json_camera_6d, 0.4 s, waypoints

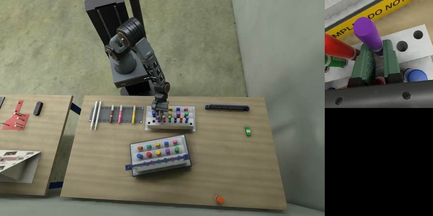R -20 58 1008, -10 95 28, -98 -14 13, 14. Base. Camera 1934, -6 -37 -92
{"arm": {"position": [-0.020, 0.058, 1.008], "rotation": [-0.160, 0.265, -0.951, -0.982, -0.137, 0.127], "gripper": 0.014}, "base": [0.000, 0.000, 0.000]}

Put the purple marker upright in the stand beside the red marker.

{"arm": {"position": [-0.020, 0.058, 1.008], "rotation": [-0.159, 0.266, -0.951, -0.983, -0.137, 0.126], "gripper": 0.029}, "base": [0.000, 0.000, 0.000]}
